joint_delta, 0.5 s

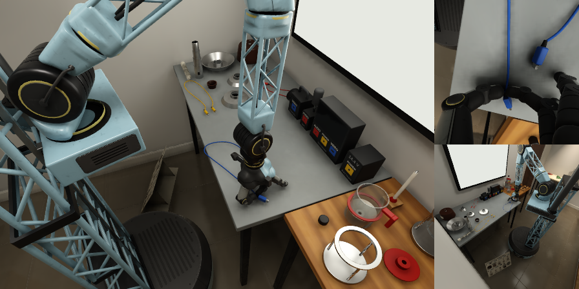R joints 25 54 -7 131 -24 -10 -11, 447 -252 811, 6 -7 -100, 99 9 6, 2, tips 0 -17 158, 30 102 172, 0 8 161, -30 107 171. Torso joints 646. Base. Camera 119 -599 1562, 33 61 -72, 84 -54 -6

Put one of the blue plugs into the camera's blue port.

R496513496495504490501515t500496500i500517489m500512500r500518485 B500500500
